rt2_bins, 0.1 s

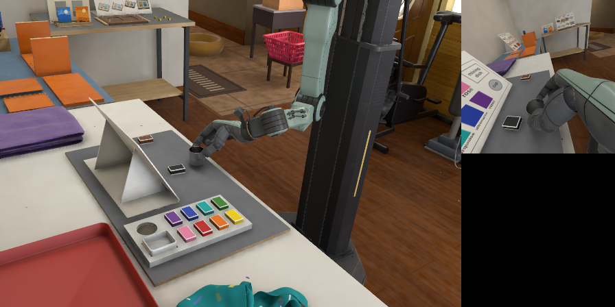R 484 -1 59, 74 -14 -65, -19 -98 0, 25, tips 20 25 149, 20 86 150, 8 52 83, -13 49 74. Base. Camera 1016 1057 689, -46 -75 -47, -87 49 6

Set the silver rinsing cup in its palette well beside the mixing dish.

0 133 137 134 128 128 129 233 128 128 128 128 128 128 128 128 127 128 128 127 128 128 128
